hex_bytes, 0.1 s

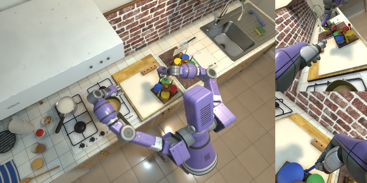R 194 1227 664, 1 100 -5, -63 5 77, 0, tips 15 36 125, 17 50 125, 7 45 63, -10 43 55. L -158 1112 446, 8 100 5, -64 9 -77, 0, tips 65 -95 80, 23 -80 105, 5 -84 111, -13 -79 106. Base. Camera 1411, 1 92 40, 100 -1 0

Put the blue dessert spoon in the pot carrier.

800807824800800800FFF800800800800800800800800800800800800800800800800800800FFF800800800800800800800800800800800800800800800
